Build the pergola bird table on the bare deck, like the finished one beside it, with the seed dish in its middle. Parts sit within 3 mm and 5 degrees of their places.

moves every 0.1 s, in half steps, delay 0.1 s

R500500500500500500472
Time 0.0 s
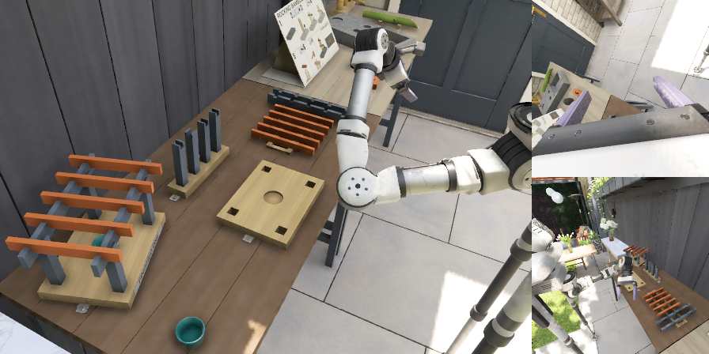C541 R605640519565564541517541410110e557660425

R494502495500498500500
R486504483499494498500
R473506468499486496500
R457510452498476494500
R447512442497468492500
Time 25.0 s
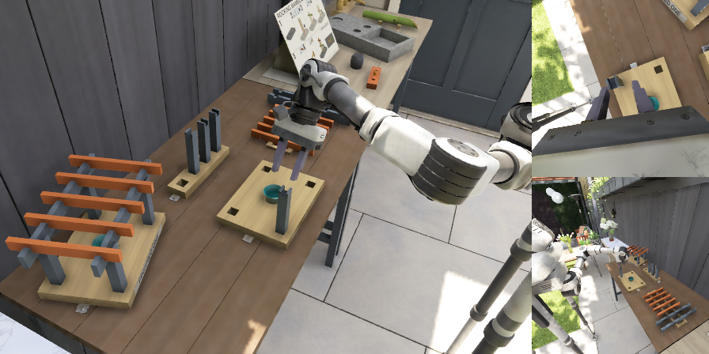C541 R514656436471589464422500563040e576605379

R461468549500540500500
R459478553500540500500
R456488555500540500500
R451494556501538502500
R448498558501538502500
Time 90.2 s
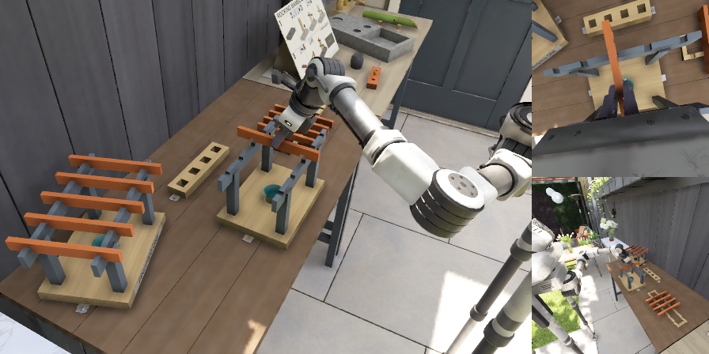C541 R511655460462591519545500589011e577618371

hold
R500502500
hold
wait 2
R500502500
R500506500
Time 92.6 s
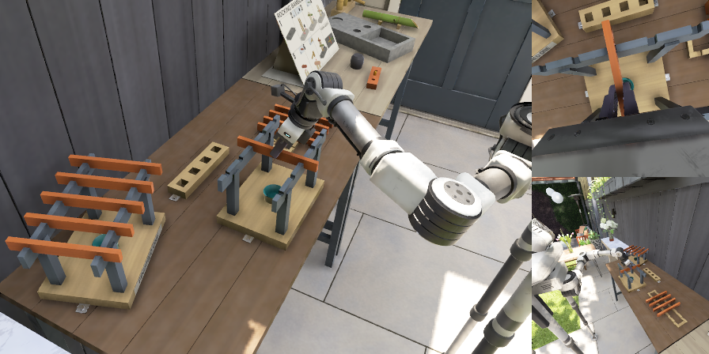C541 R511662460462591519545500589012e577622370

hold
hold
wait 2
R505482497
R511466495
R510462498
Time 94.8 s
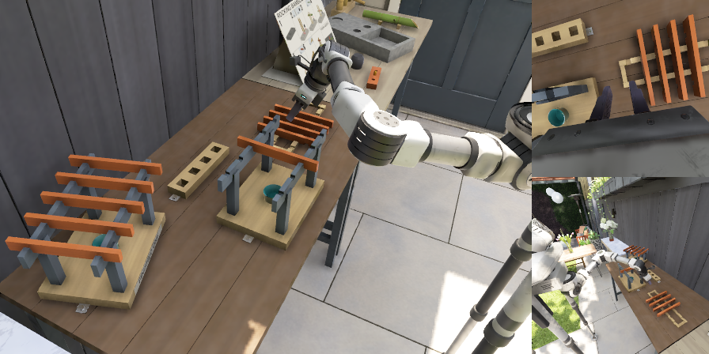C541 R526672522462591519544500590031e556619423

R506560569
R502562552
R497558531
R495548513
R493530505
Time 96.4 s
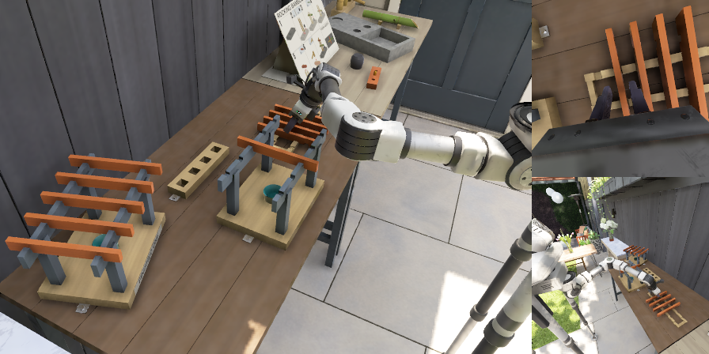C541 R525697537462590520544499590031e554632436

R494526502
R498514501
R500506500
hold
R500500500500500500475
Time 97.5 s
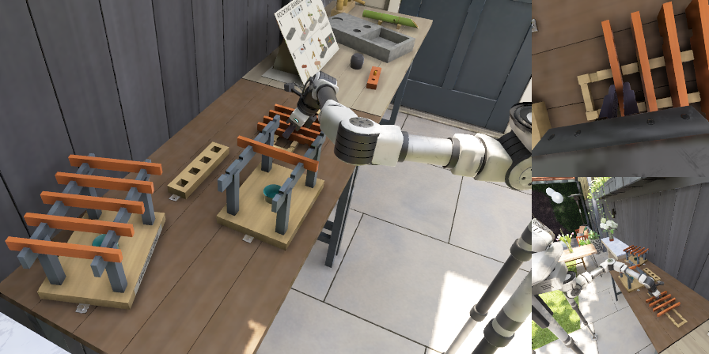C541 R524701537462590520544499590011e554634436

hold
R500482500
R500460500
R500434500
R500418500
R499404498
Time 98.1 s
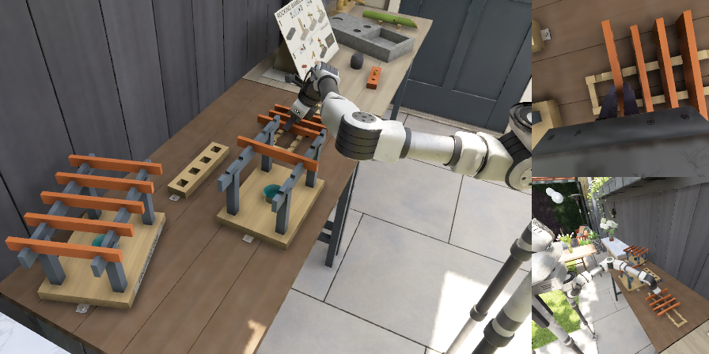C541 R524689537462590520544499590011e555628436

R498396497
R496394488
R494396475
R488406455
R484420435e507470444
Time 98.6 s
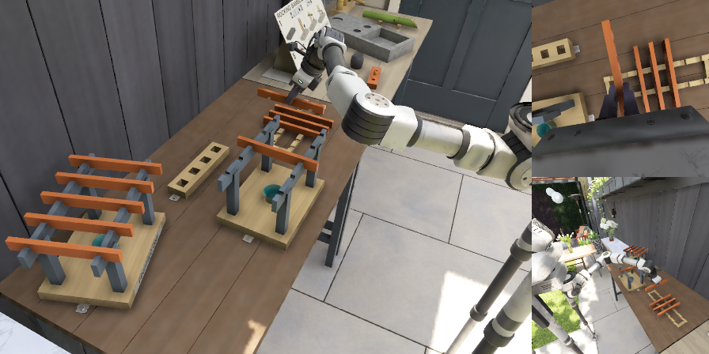C541 R523663531462590520544499590011e557615430

R482440418
R478458406
R476474400
R476486395
R477492394
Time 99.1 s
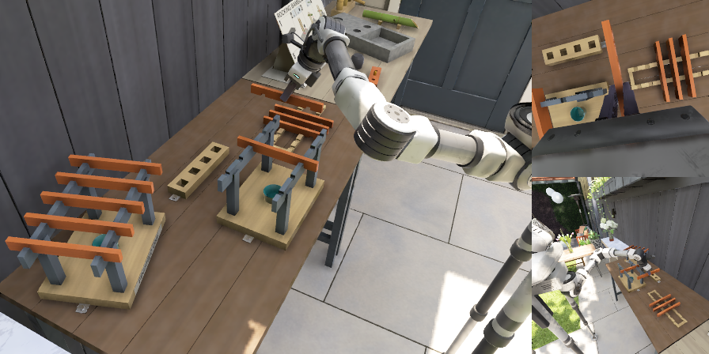C541 R517652507462590520545499589011e560612408

R477492394
R476490395
R476490395
R477490394
R477492394
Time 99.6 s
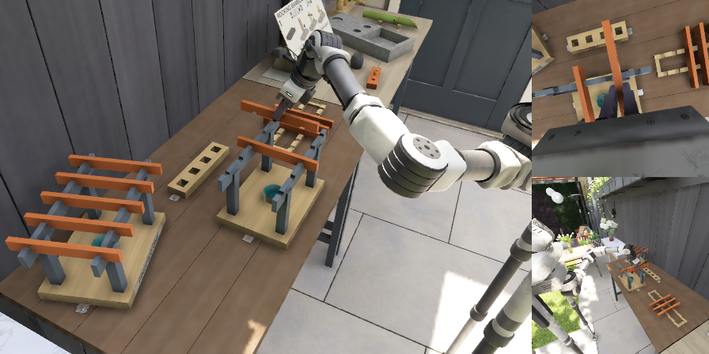C541 R511649479462590520545499589011e568614385

R477492394
R477494397
R477498404
R480506412e531524454
R484512431
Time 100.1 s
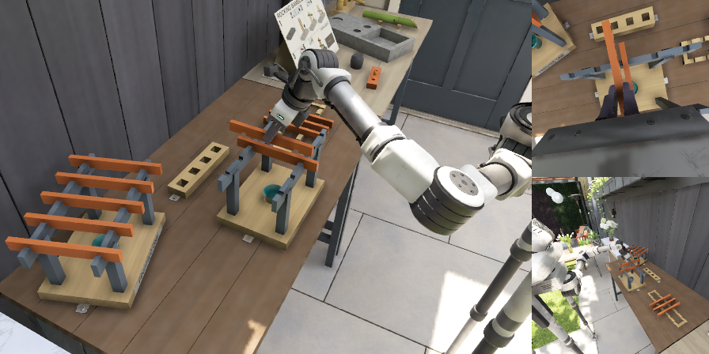C541 R506649453462590520545499589011e578619369

R488516452
R493524473498500501500
R498530487
R499526496
R499516498
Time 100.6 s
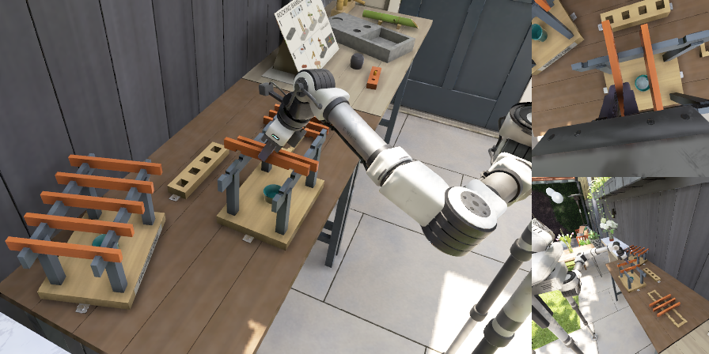C541 R504655446462590520545500589011e581623365

R500506500
R500502500
R500502500
hold
hold
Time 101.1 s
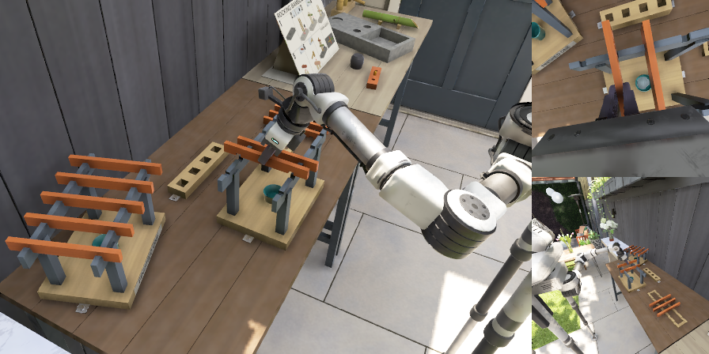C541 R504656445462590520545500589011e581623365

hold
R500502500
R502506499
R502510499
R502510499
R500510500
R500510500
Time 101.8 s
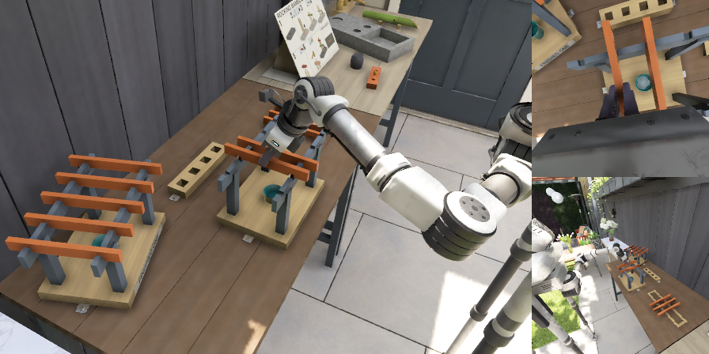C541 R504658445462590520545500589011e581625365

R500510500
R500510500
R500510500
R500508500
R500508500
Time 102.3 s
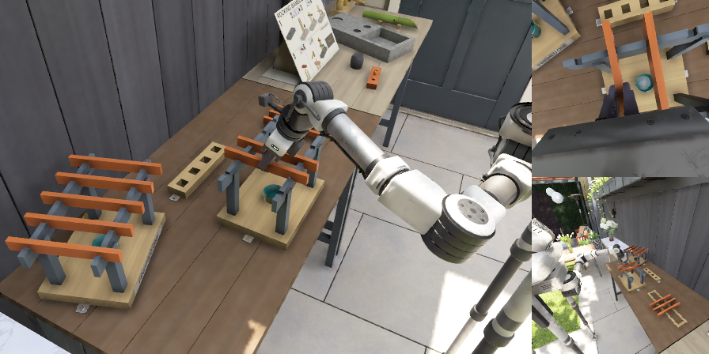C541 R504660445462590520545500589011e581626364

R500508500
R500508500
hold
hold
R500502500500500500517
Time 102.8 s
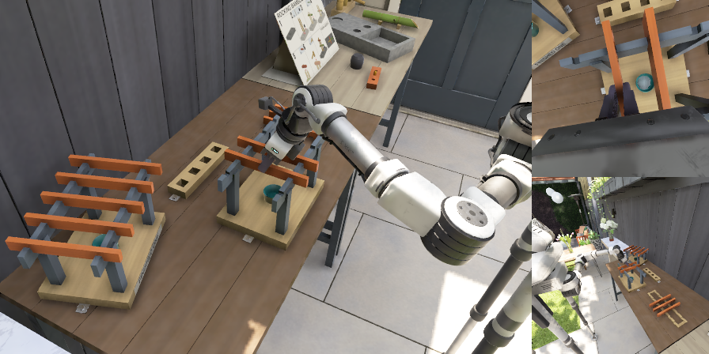C541 R504662445462590520545500589011e581626364

R500500500
hold
hold
hold
hold
R505482497
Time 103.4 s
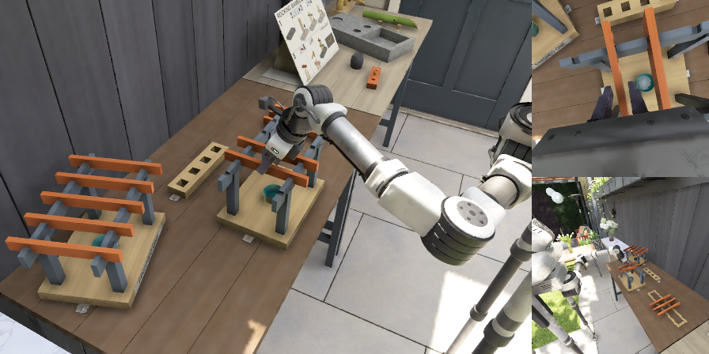C541 R504662445462590520545500589028e581626364

R511468495
R511462495
R509468503
R512474524
R518480551
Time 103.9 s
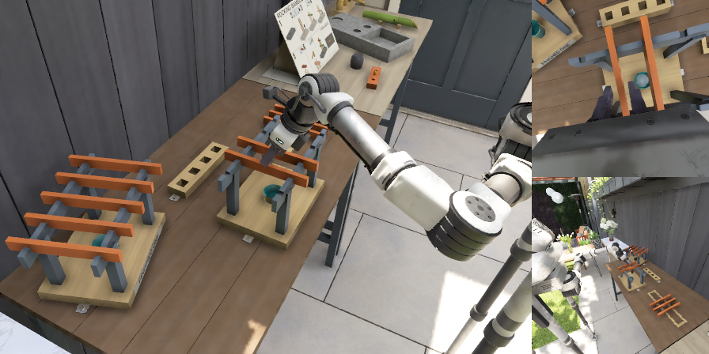C541 R507654446462590520545500589028e582622365

R524492576
R528502593500500500503
R529512601
R530516603
R529518601
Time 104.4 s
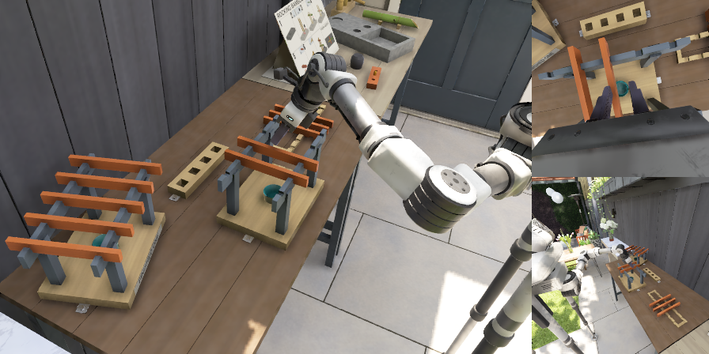C541 R514655470462590519545500590031e572618377

R529518601
R529518601
R529520601
R530518603
R529518601
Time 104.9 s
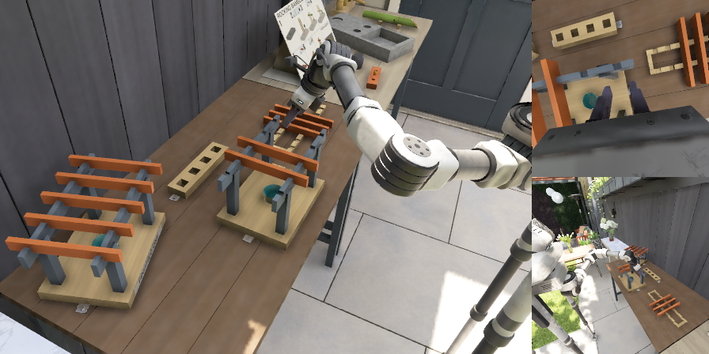C541 R522660497462590519544500590031e562615397

R529518601
R529520601
R529520601
R528522600
R527530598
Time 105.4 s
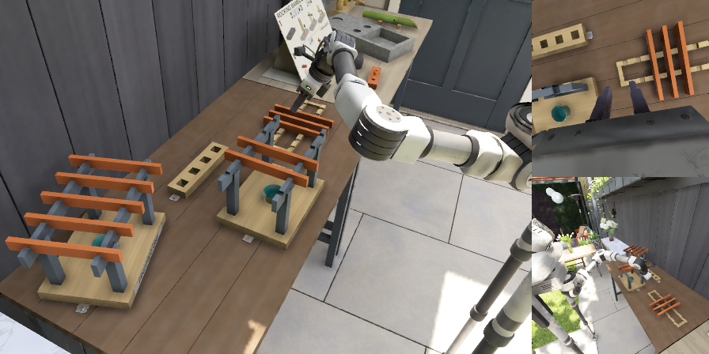C541 R529665523462590519544500590031e557616422

R522540594
R514550580
R509558565
R503568549
R496576537
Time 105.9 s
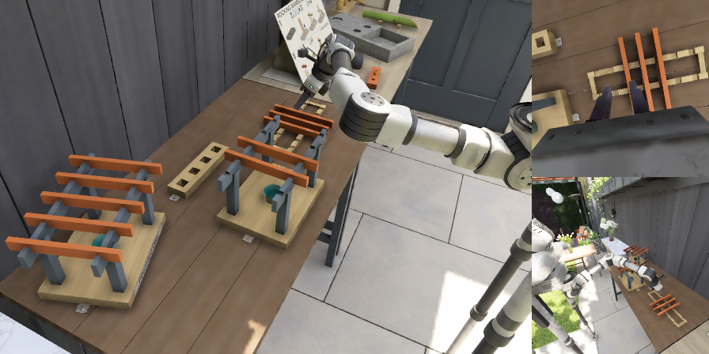C541 R533679543462590519544500590031e556623442

R492568520
R494550509
R495528503
R498516501
R498506501
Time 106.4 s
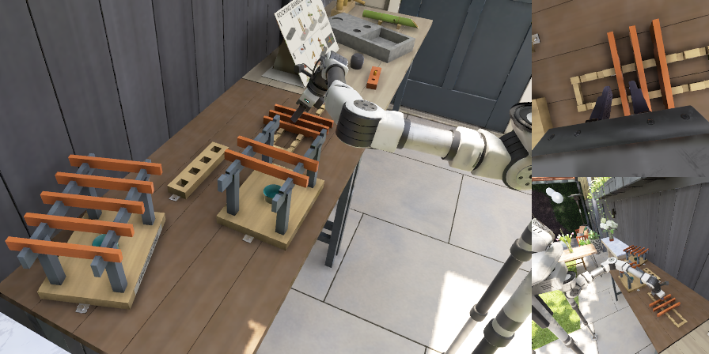C541 R531691546462590519544500590031e556629445

hold
R500500500
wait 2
R497514500
R496528501
R494538502
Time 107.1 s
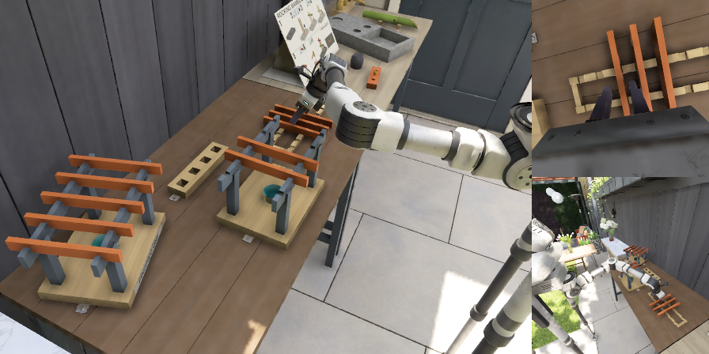C541 R531694546462590519544500590031e556631445

R492538503
R494534502
R497526502
R498516501
hold
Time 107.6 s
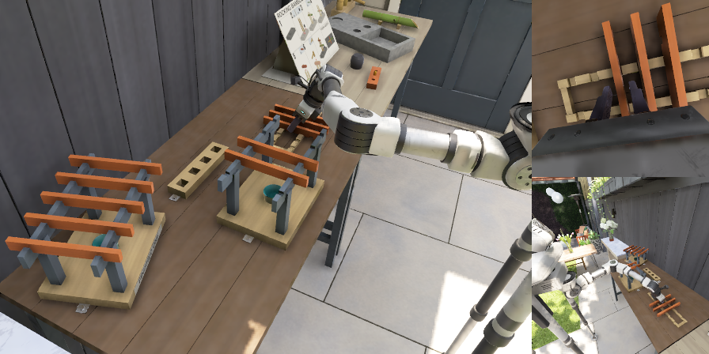C541 R529701547462590519544499590031e556635446

hold
R500498500500500500475
hold
hold
hold
hold
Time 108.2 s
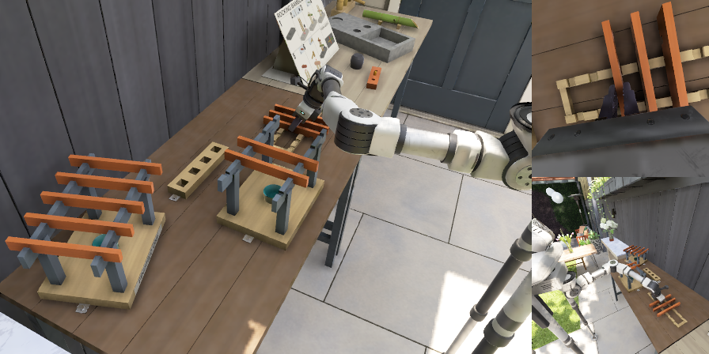C541 R529701547462590519544499590011e556635446

hold
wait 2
R500480500
R499458498
R499432498
R499414496
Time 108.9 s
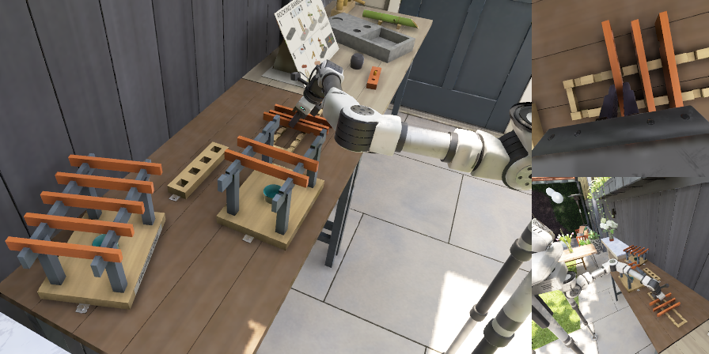C541 R529693547462590520544499590010e556631445

R497400485
R495396472
R492402450e500458451
R489414432
R488432416
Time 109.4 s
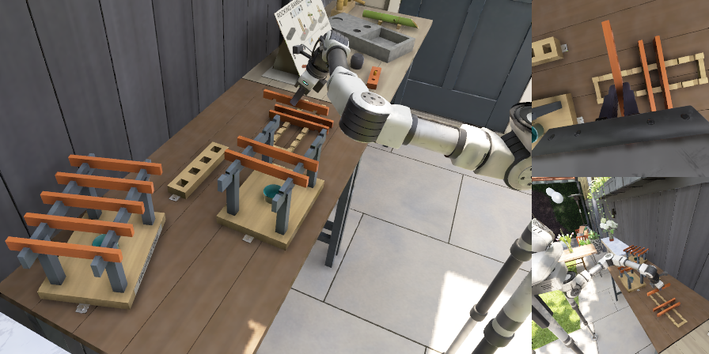C541 R528668537462590520545499590010e556619435

R485444405
R484458397
R482466393
R483470392
R483470392
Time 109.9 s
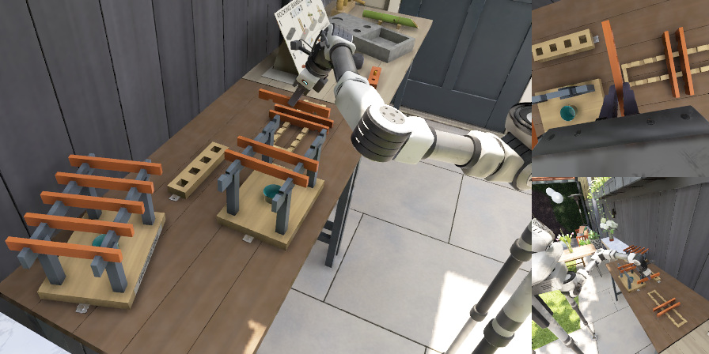C541 R524657510462590520545499589010e559614409

R483470392
R483472392
R485478398
R486486407
R489496425
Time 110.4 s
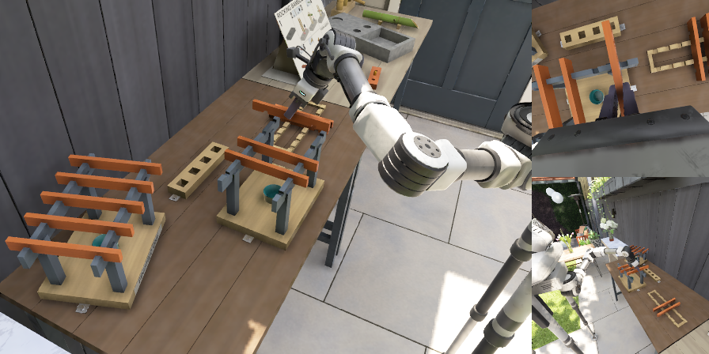C541 R520650483462590520545499589010e568613386

R491506445
R495518469
R497528485
R498524494
R499516498
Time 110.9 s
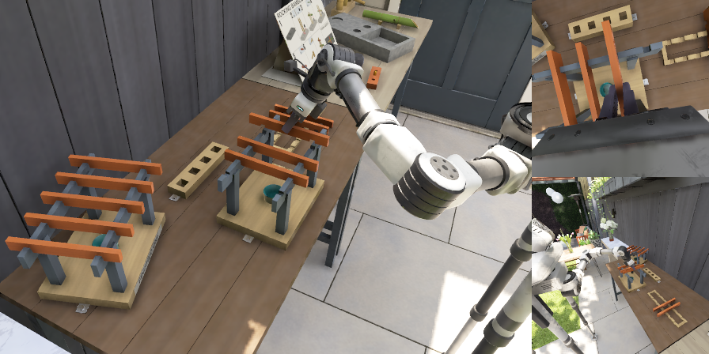C541 R518655474462590520545500589010e571617379

R500508500
R501504502
hold
R500500500
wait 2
R500502500
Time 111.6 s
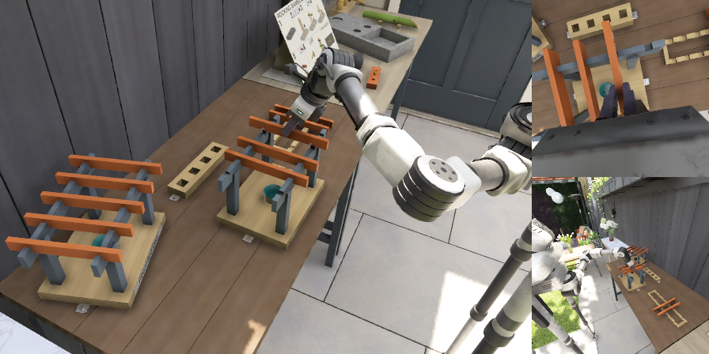C541 R518656474462590520545500589010e571617379

R500506497
R500510497
R500510500
R500510500
R500510500
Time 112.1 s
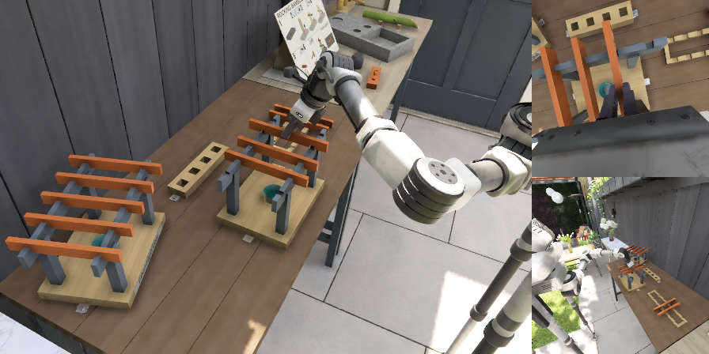C541 R518658474462590519545500589010e571618379

R500510500
R500510500
R500510500
R500508500
R500508500
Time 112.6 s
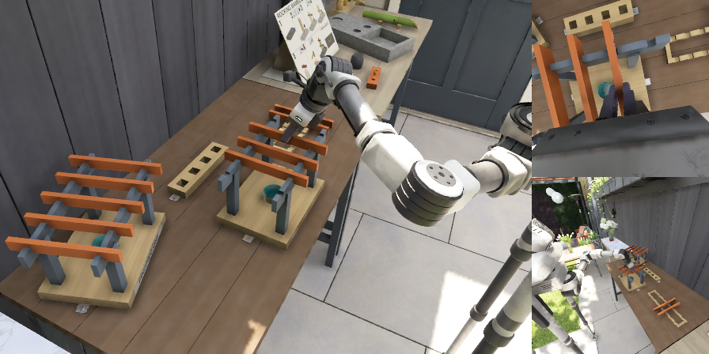C541 R518660474462590519545500589010e571619378

R502510499
R502508499
hold
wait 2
R498500501500500500517
hold
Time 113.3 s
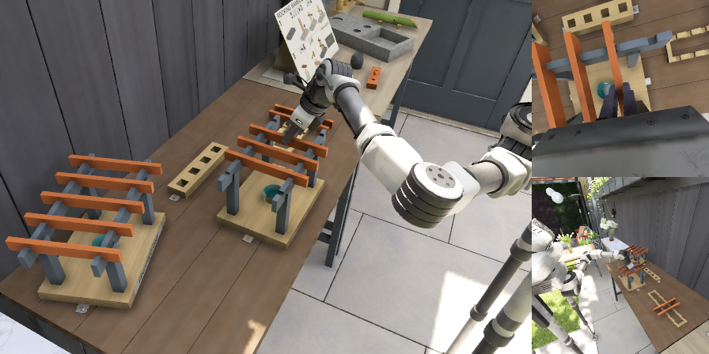C541 R518662474462590520545500589010e571620378

hold
hold
hold
hold
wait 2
R505482497
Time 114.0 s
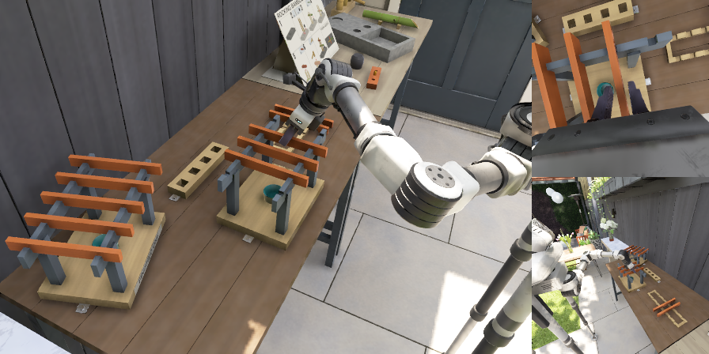C541 R518662474462590520545500589027e571620378

R511466495
R512462496
R509472503
R509480523
R513490547e478494535
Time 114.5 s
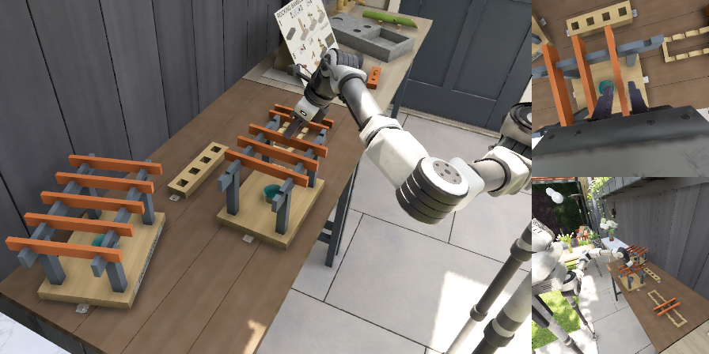C541 R521655474462590520545500589027e571616379

R517506573
R520522591500500500503
R520532598
R521534600501500502500
R521536600
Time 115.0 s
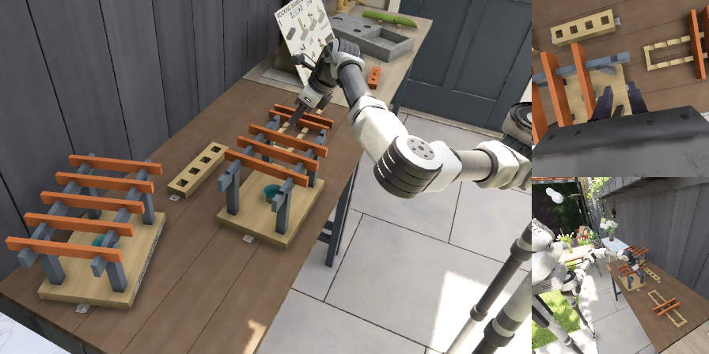C541 R525659495462590519545500590030e562615398

R523538599
R520540598
R520538598
R520538598
R521538597
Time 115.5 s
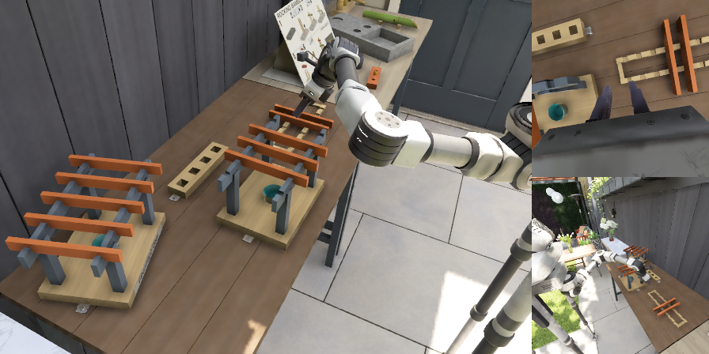C541 R531669522461590519544500590030e556618422

R521540597
R520540598
R518542592
R514544583
R511542565
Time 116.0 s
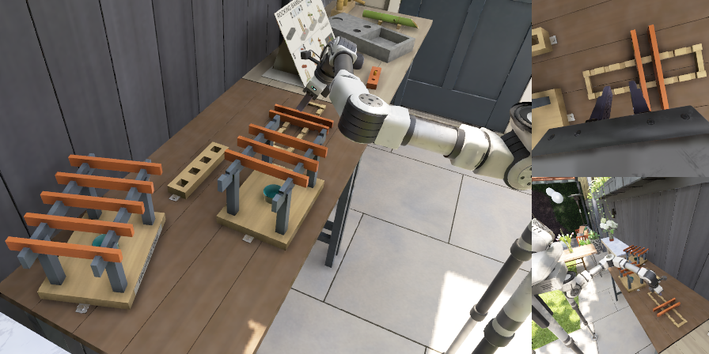C541 R536679547462590519544500590030e557624447

R506540547
R501536529
R497534517
R497524507
R497514502
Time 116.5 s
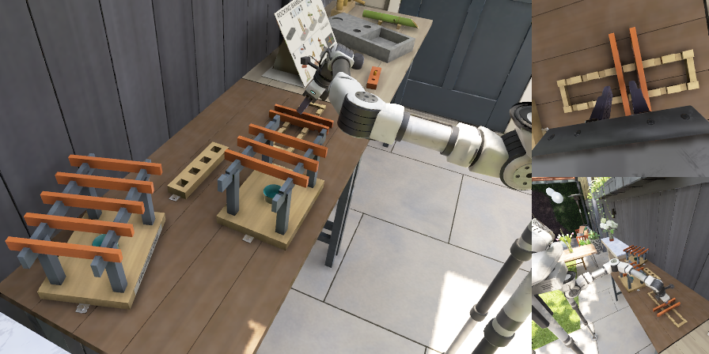C541 R536689556462590520544500590030e558630455

R497508500
hold
R500502500
hold
hold
R497514500
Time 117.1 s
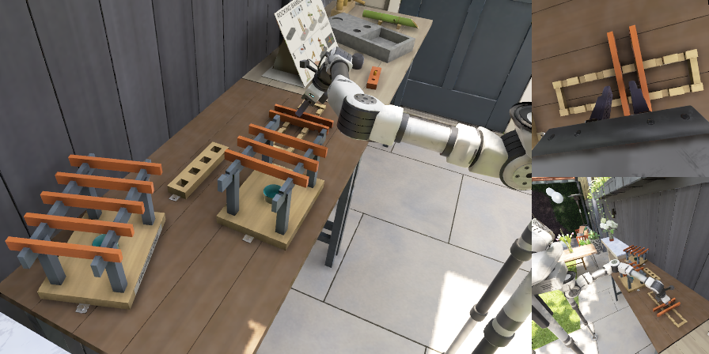C541 R536691556461590520544499590030e558630455

R496528501
R494536502
R494536502
R494534502
R494528502
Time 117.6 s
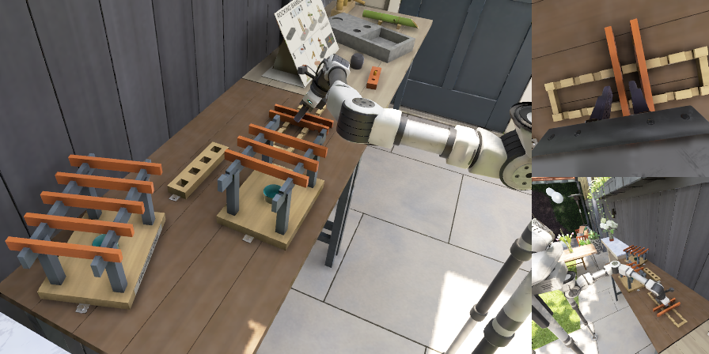C541 R535699557461590520544499590030e558635456

R497514502
R500504500
hold
R500500500500500500476
hold
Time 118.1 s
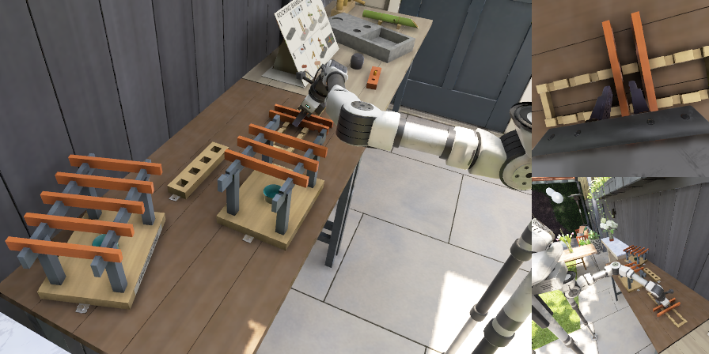C541 R534701557461590520544499590030e558636456

hold
hold
hold
hold
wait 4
R500482500
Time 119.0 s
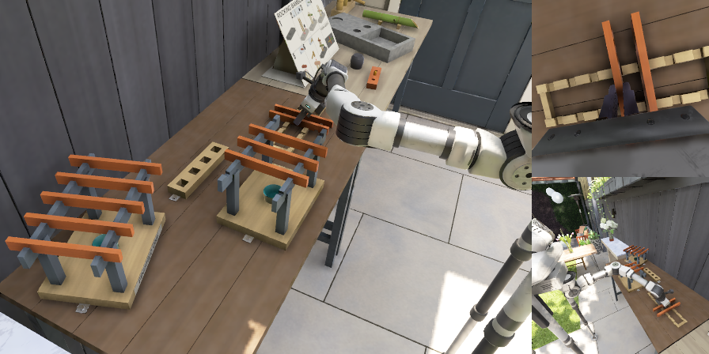C541 R534701557461590520544499590011e558636456

R500460500
R500432500
R499416498
R499402498
R498394497
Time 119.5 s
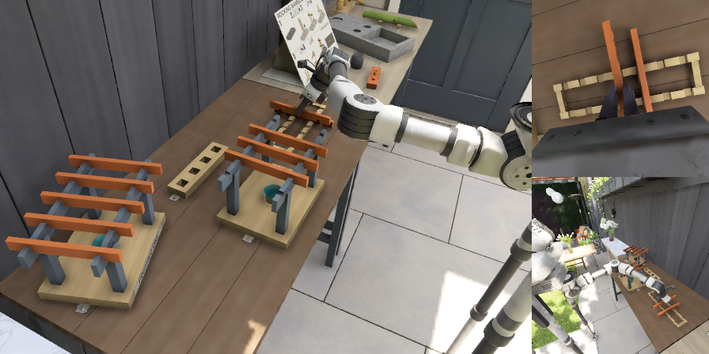C541 R534686557461590520545499590011e558627455

R495390486
R491394472
R485408450
R478424430
R474446413
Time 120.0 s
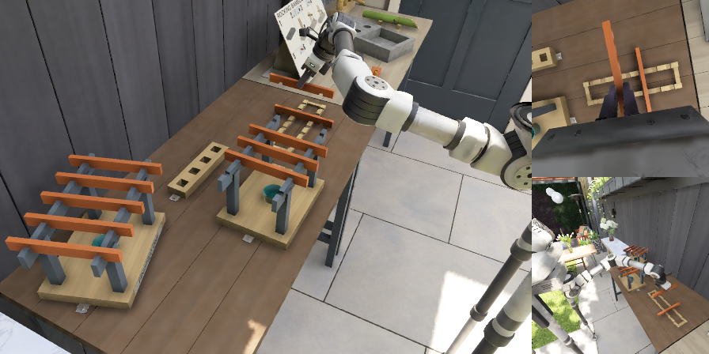C541 R532660549461590520545499589011e558614445

R470464404500500500500
R468480398
R468490395
R468494395
R467494394e509510404
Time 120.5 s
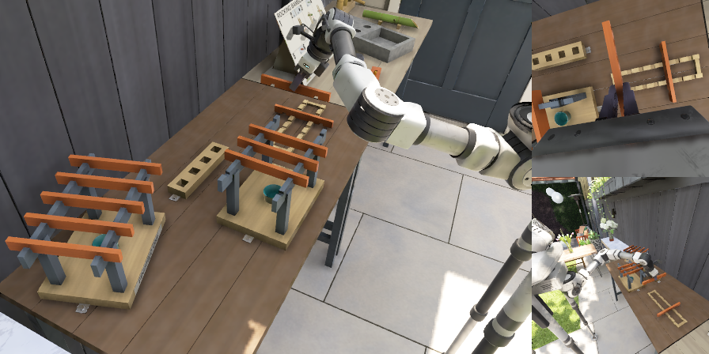C541 R524653523461590520545499589011e558612419

R467492394e513512406
R467494394
R468492395
R470494394
R470494394
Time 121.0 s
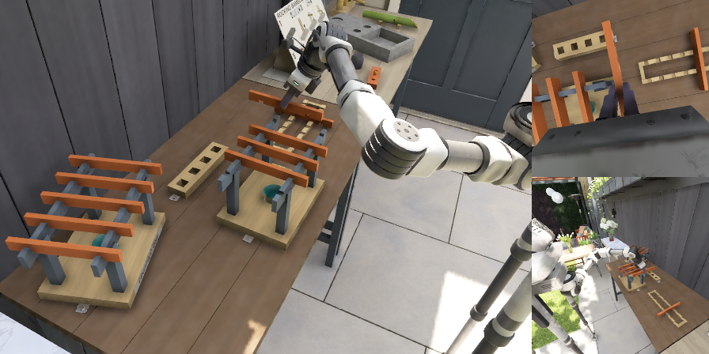C541 R516650495461590520545499589011e563615395

R467494394
R467492394
R468494395
R468494395
R467494394
